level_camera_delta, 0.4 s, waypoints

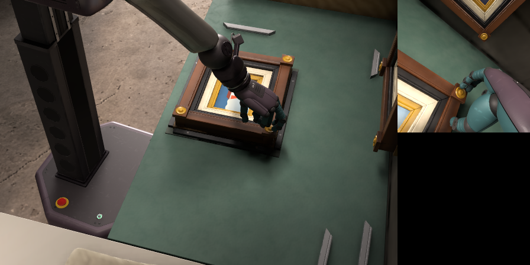R 154 960 876, 1 100 0, 96 -1 -28, 58, tips 15 12 125, 24 84 126, 6 86 126, -10 40 66, -21 39 60. Base. Camera 1043, 0 75 66, 100 0 0

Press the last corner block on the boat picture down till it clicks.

R472438508500500501514t500491500i500507499m500505499r500500500l500500500 B500500500
